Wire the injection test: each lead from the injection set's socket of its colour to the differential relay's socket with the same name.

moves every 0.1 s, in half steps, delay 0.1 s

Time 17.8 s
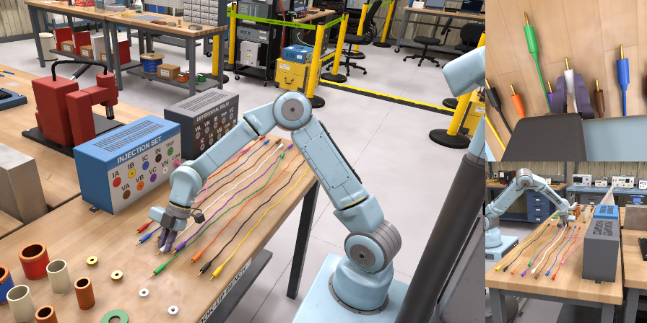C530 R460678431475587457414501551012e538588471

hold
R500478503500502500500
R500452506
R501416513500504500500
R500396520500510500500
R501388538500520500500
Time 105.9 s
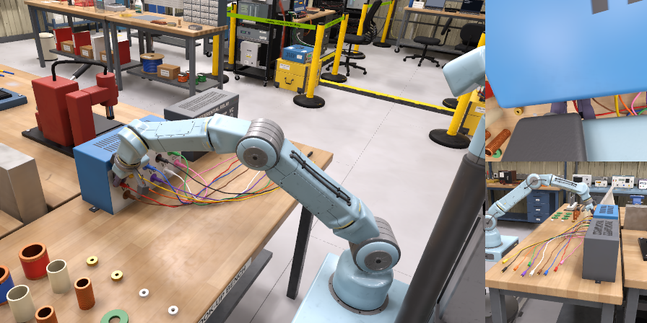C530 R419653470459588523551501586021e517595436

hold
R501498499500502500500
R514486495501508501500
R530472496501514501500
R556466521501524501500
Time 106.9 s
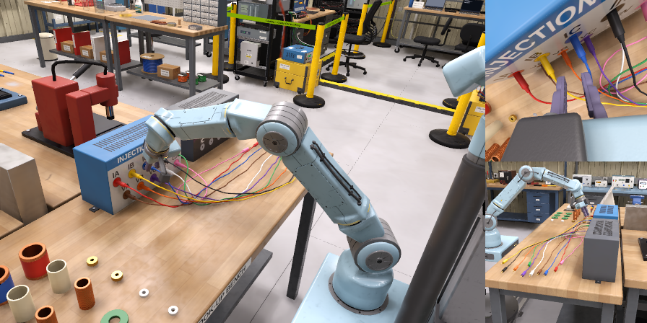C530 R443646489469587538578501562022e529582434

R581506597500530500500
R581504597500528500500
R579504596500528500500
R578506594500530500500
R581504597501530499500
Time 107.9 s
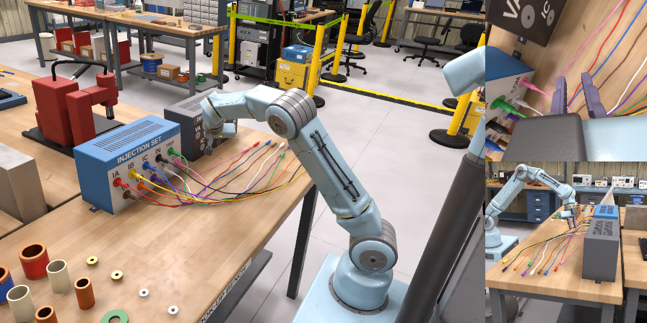C530 R486649542494587549599501512022e535582454

R581506594500530500500
R578506594501528499500
R578506594501528499500
R581506594500530500500
R581506594500530500500
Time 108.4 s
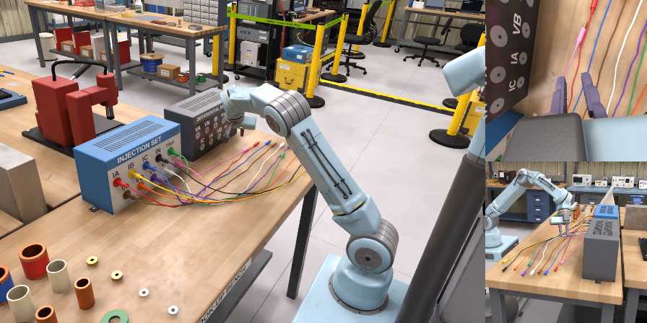C530 R507651568508587548599500484022e536589470

R581506594500528500500
R581508594501528499500
R581512592503528500500
R575526589501526501500
R570542580500524500500
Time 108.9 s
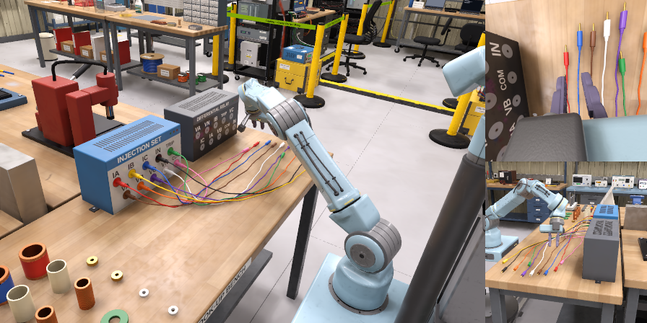C530 R528654593520587545591501459022e540604492

R553560560500518500500
R533566540500510500500
R517554520
R508540509
R501520501
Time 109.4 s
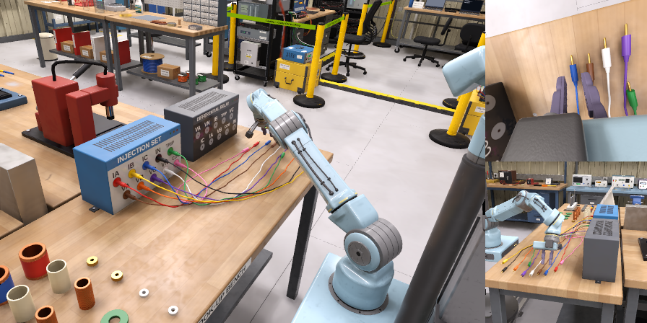C530 R537669603524587543587500451022e543615502

R500510500
R500504500
hold
hold
R503514503500504500496
R506528503500506500500
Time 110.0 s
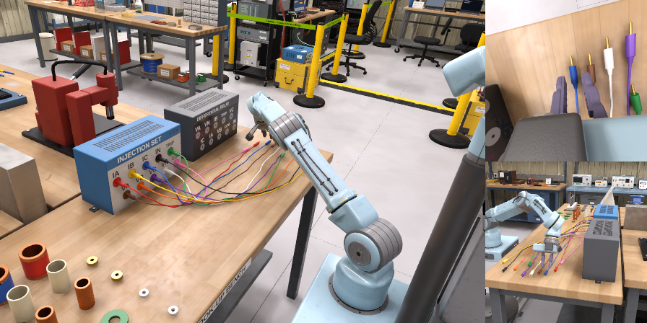C530 R537670603524587543587500450022e543617503

R504534504
R501528501
R501522501
R500514500
hold
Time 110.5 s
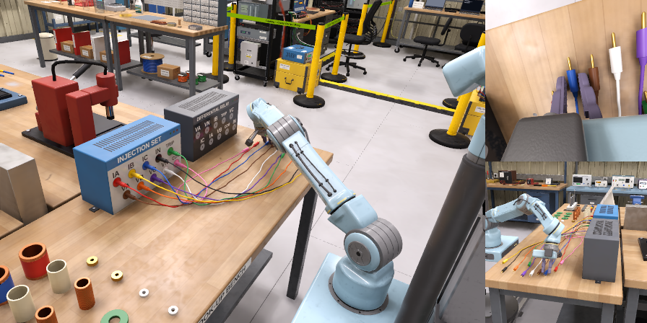C530 R538678604525587542586500448018e542620504

R500504500500500500482
hold
hold
hold
hold
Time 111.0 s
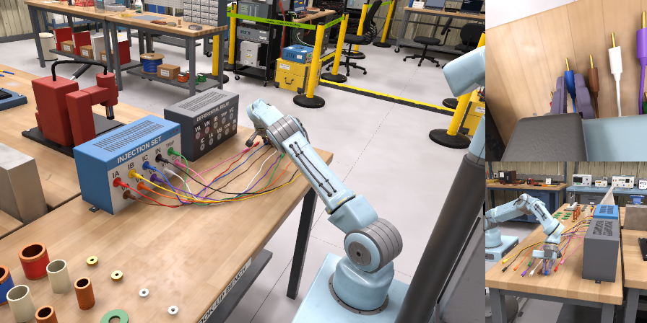C530 R538678604526587542586500448012e542619504

hold
hold
hold
R494482497501498501500
R487458490501494501500
R472430474500480500500
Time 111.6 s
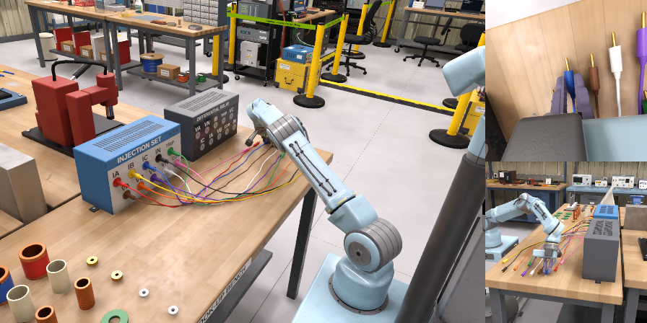C530 R537673603524587544587501450012e542616502

R457424458499466499500
R444446445500456500500
R439478440500448500500
R437498441500446500500
R436502437500446500500
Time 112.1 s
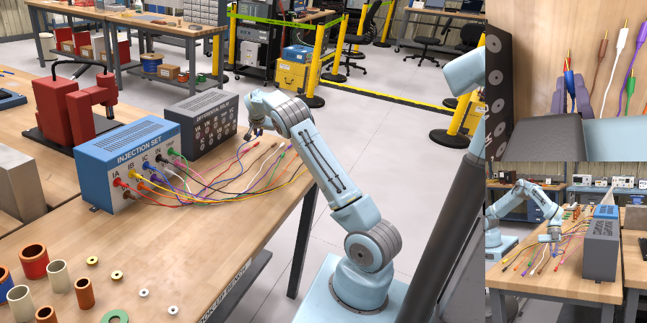C530 R523663589505587550600500490012e543597488

R436502437500446500500
R436504437500444500500
R439504437500446500500
R437504435500446500500
R439504437500446500500
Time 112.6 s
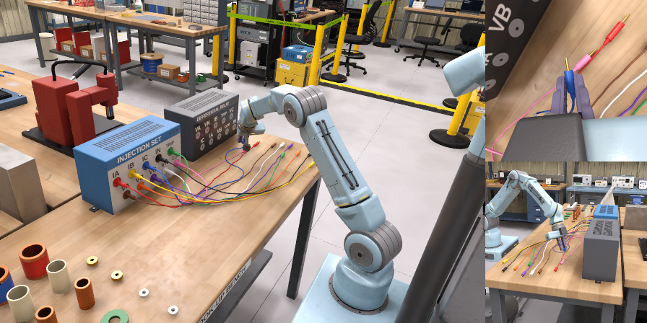C530 R505664571480587546591500541012e550586482

R440504438500444500500
R439504440500444500500
R439508445499446501500
R438516468499452501500
R441522491500460500500
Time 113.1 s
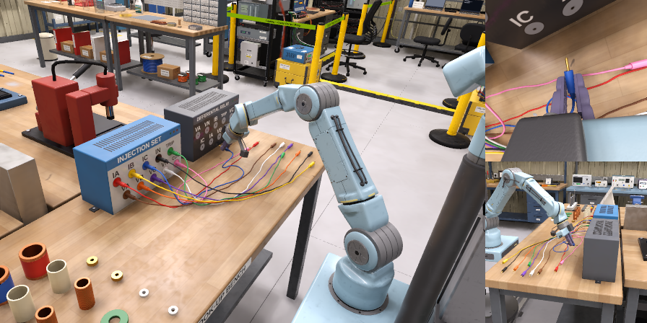C530 R489666556460587530560500580012e557586486

R452520508500476500500
R464510515
R479502512
R490500507500500500500
hold
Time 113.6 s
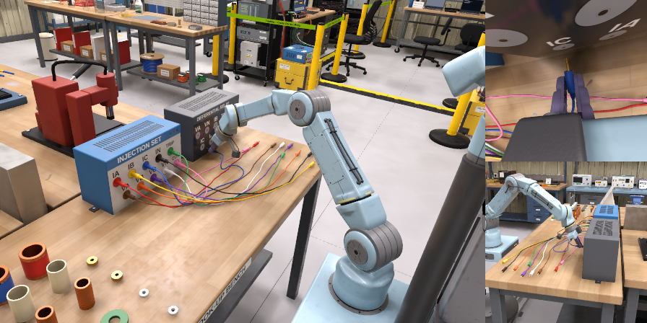C530 R480668558457587525551500586012e553592491

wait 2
R500500500
R496500501
R493500504499498499500
R490500507
R489500505500500500500
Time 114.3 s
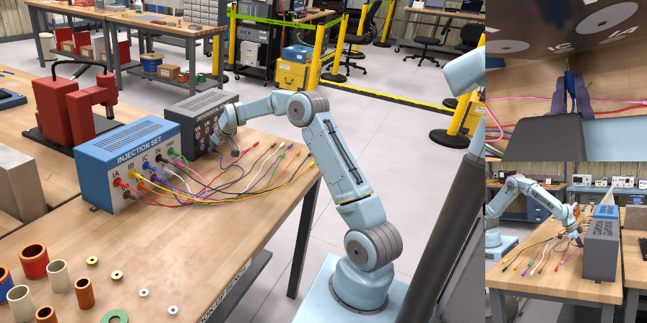C530 R479668559457587524550500586012e552594492

R490500504
R490500504
R490500507
R490500507
R490500507
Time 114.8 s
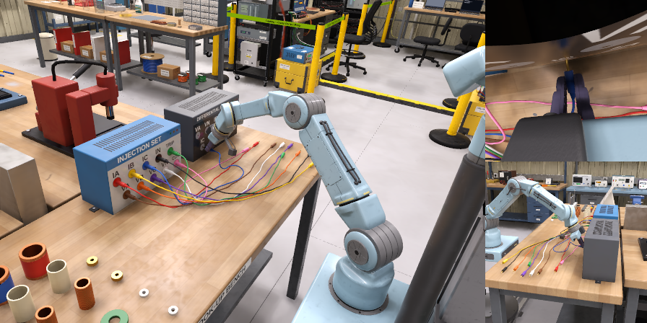C530 R476668561457587524550501586012e550596493

R490500507
R489500508
R490500507
R489500508
R487500510
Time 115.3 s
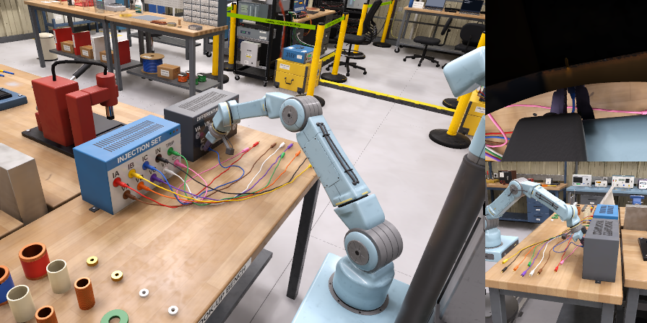C530 R474668562458587524550501586012e548598493

R486500511
R486500511
R481500512
R477500517
R473500518
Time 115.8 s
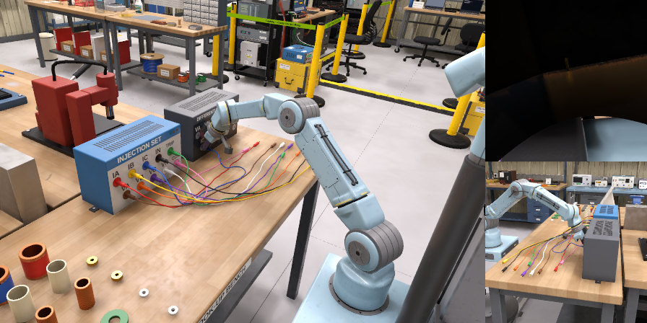C530 R473668562459588523551501586012e547600494

R471500519
R474500519
R497504503500500500500
hold
hold
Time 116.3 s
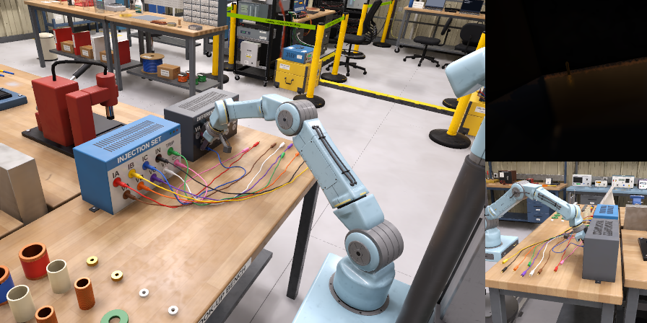C530 R472668563460589523551501586012e546600494

hold
hold
hold
R500504500
R501504499
R503504497
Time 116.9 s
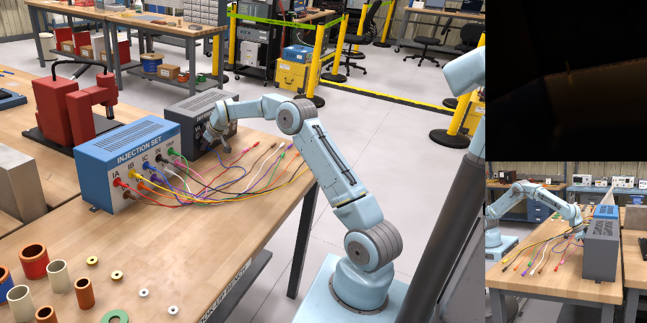C530 R472668563459588523551501586012e547600494

hold
hold
R500500500500500500500
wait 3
R500500500500500500510
hold
hold
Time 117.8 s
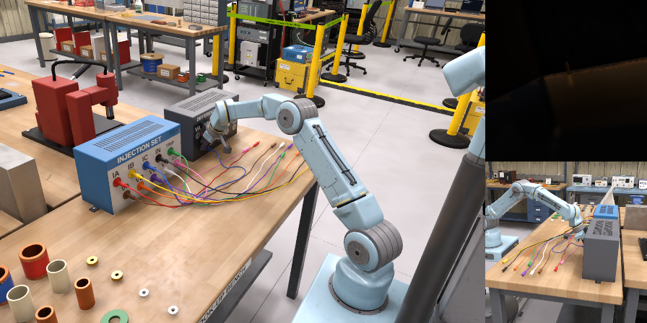C530 R472668563459588523551501586018e547600494

hold
R506494497500502500500
R516480490500510500500
R534464489500520500500
R557458501500534500500
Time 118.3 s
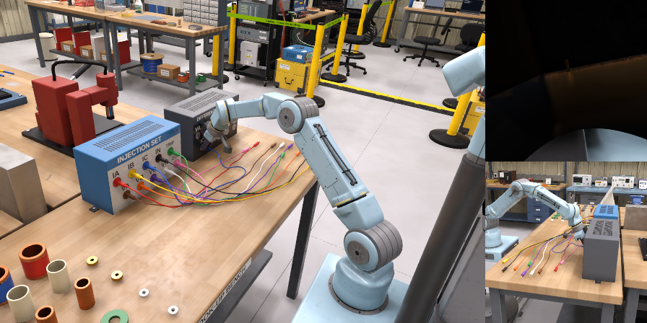C530 R475665562460588525555501584022e548595490

R572464517500548500500
R576478529500552500500
R580490542500554500500
R580498548500554500500
R579500549501554499500
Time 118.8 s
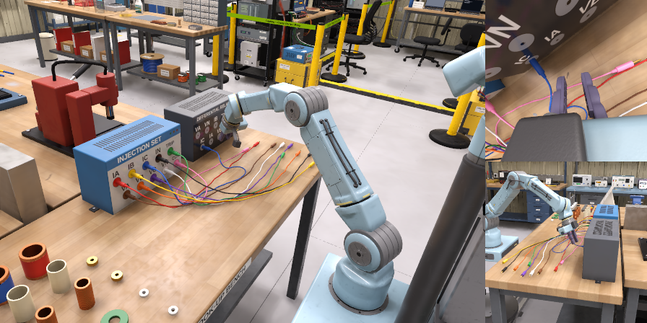C530 R495659569475588541586501551022e549588483

R579502549501552499500
R579500549501554499500
R580500548500554500500
R580502548500552500500
R584502549501554499500
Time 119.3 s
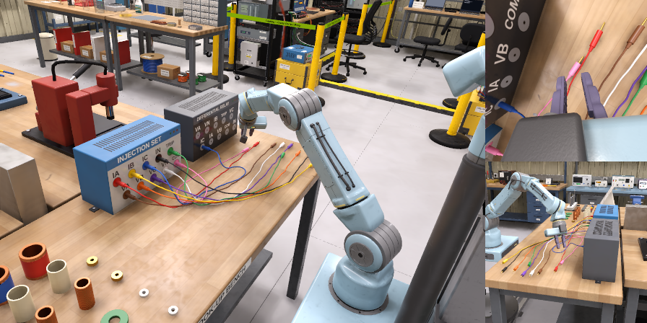C530 R516659582498588548600501502022e545593486

R583502548501554499500
R580504545501554499500
R580516545501550499500
R573536541500542500500
R555546530500528500500
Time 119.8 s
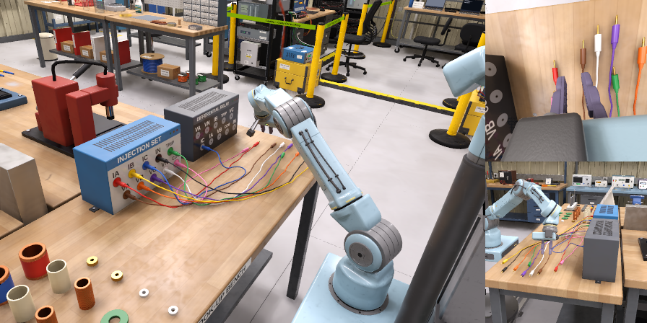C530 R538661595522587544589500454022e544605496

R531542517500514500500
R513532507
R506518503
R503508500
hold
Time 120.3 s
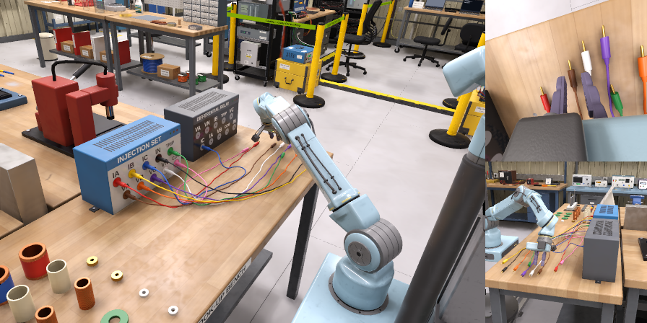C530 R545670599526587542584500446022e544609499

hold
hold
R497514497
R494528494500498500500
R494534497
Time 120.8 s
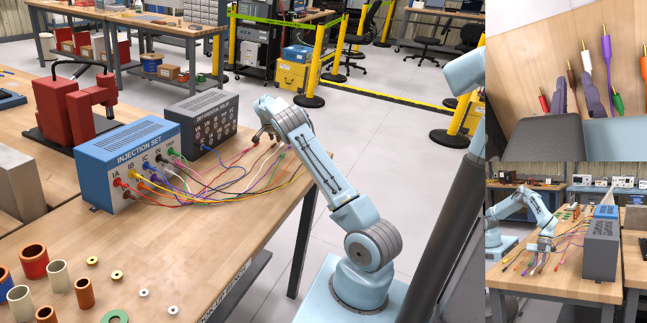C530 R544673598526587542585500447022e543609499

R499530499
R499522499
R499514499
hold
R500504500
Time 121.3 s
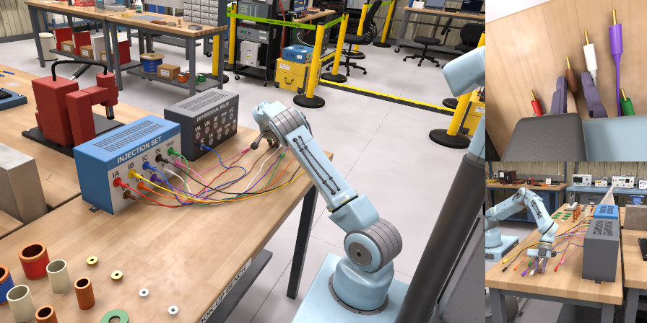C530 R544678598526587542585500447022e542611499

R500504500500500500478
hold
hold
hold
hold
hold
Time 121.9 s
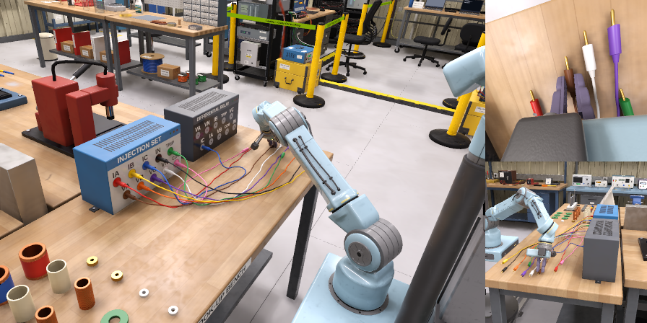C530 R544678598526587542585500447012e542611499

hold
hold
R493482498501496501500
R486458491501492501500
R469428474500482500500
R451416461500470500500
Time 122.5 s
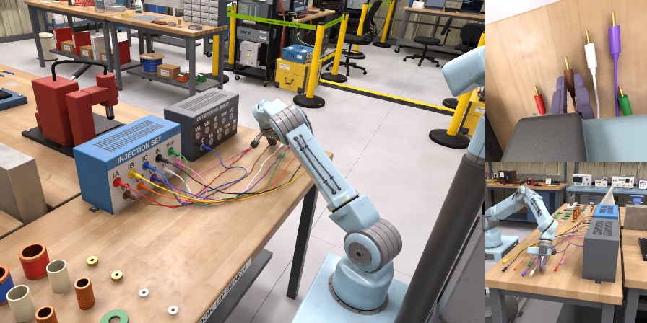C530 R542672596524587544587501451012e543605495

R437432450500458500500
R427458440500448500500
R422476437500446500500
R422480437500446500500
R425484437500444500500
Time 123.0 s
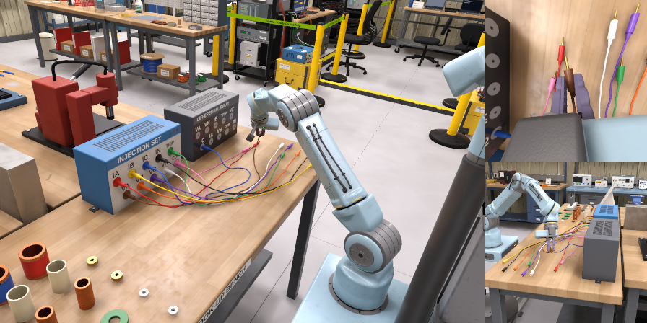C530 R523658581503587550600501493012e547588481

R425484437500444500500
R425484437500446500500
R425484437500444500500
R427482437500444500500
R426484435500444500500
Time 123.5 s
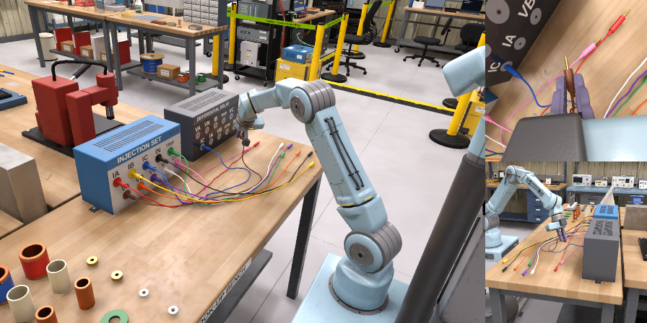C530 R503654563478587545590500544012e554580476

R425486437500444500500
R426488444499446501500
R428498466499452501500
R435510491500460500500
R446514508500474500500
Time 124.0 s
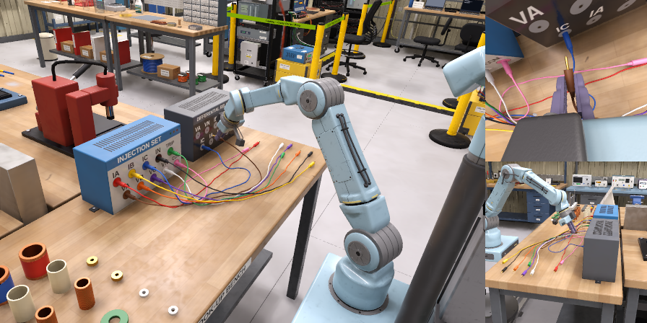C530 R483651550459587529558500581012e556582480

R462508515
R479502512500498500500
R490500507
R497500503
hold
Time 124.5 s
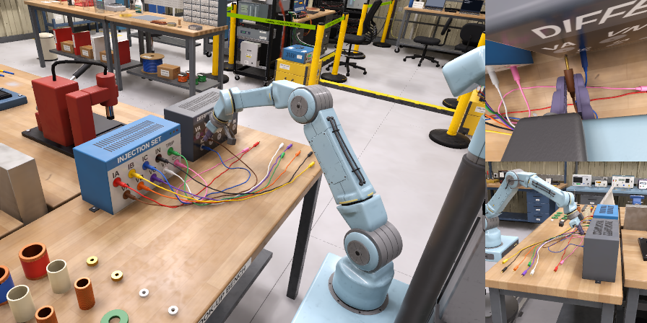C530 R476653552457587525551500586012e552586484

hold
hold
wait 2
R499498499
R494498500499500499500
R491498503
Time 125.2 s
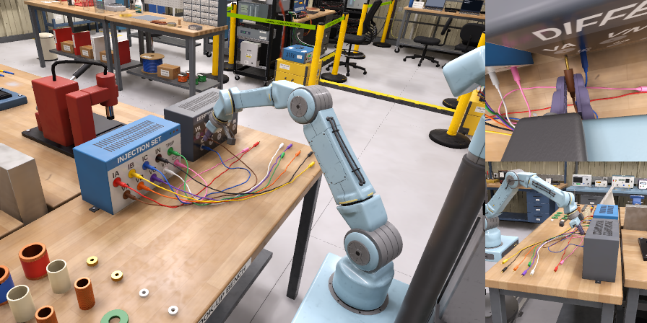C530 R475653552458587525551501586012e552587484

R491500506
R491500506
R491500506
R490500507
R490500507
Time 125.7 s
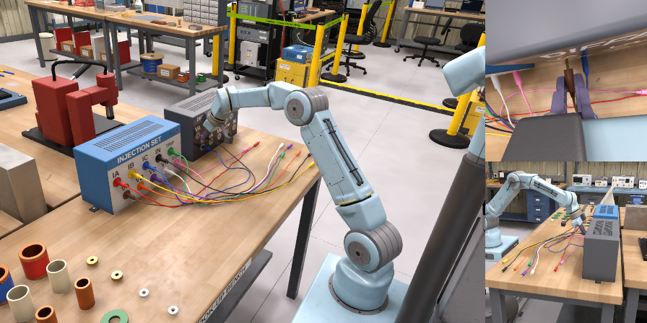C530 R473653554458587525551501586012e550589485

R489500505
R489500505
R487500507
R487500507
R486500508
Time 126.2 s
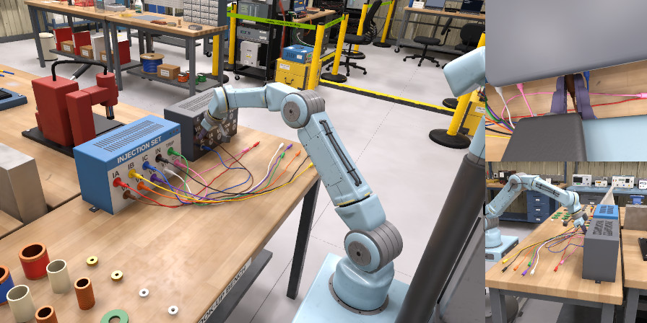C530 R471653555458588524552501586012e548591486

R484500510
R481500510
R480500511
R477500514
R473500515
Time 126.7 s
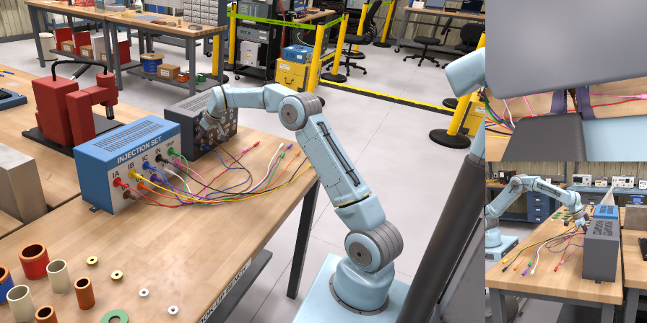C530 R470653556460588523552501586012e546594487

R471500517
R474500517
R471500517
R497504503500500500500
hold
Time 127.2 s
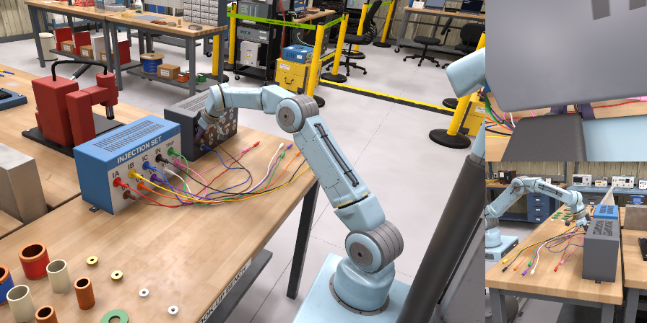C530 R468652556460589523551501586012e545595488

hold
hold
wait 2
R499504501
R501504499
hold
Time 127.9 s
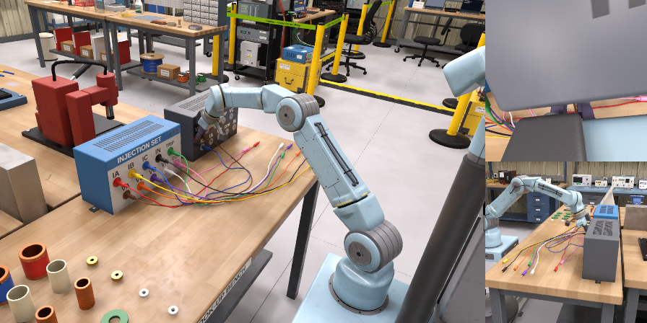C530 R468653556460588523551501586012e546594487

hold
hold
R500500500500500500500
hold
hold
hold
R500500500500500500510
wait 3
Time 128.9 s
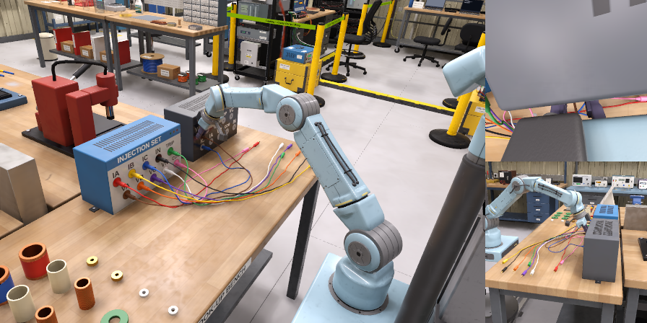C530 R468653556459588523551501586022e546594487

R506496497500504500500
R517484492500510500500
R533472491500520500500
R551470504500536500500
R561480522500546500500
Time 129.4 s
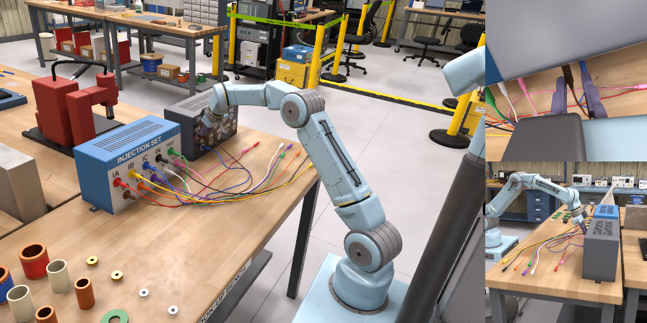C530 R475648556463588530564501577022e548588482

R563492539500552500500
R563502550500554500500
R563510556501554499500
R564510557503554500500
R561510557503554500500
